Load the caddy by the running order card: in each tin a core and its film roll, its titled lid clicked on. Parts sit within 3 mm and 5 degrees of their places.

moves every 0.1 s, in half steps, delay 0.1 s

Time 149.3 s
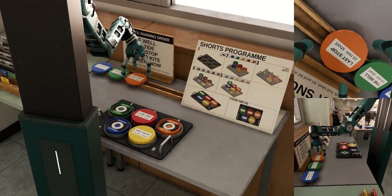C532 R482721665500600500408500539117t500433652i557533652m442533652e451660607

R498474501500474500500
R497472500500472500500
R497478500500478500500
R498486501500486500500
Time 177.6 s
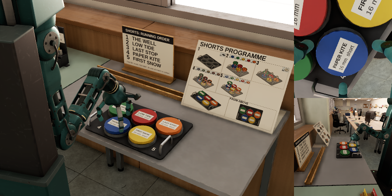C532 R464723567500600501434500425115t500434652i557533653m443533652e424689498

R500456500500506500500i507504500m493504500
R500442500498508501500t500494500
R500430500498510501500
R501428502500510500500
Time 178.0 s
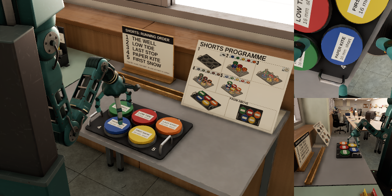C532 R464711567500600501430500429129t500427652i563536653m437536653e426688502

R500438500500510500500
R500456500498506501500
R500472500497504500500
R500486500
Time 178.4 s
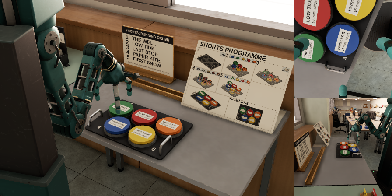C532 R464700567500600501426500433130t500427652i563537653m437537653e430687510

hold
hold
hold
hold
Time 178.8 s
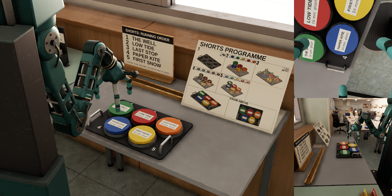C532 R464698567500600500425500433130t500427652i563537653m437537653e430686512

hold
hold
hold
hold
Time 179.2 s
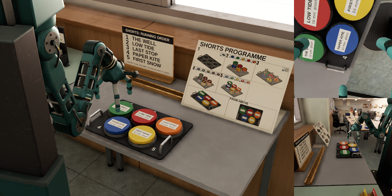C532 R464698567500600500426500433130t500427652i563537653m437537653e430686512

hold
hold
hold
hold
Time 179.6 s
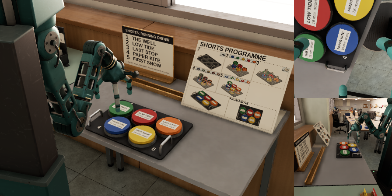C532 R464698567500600500426500433130t500427652i563537653m437537653e430686512

done
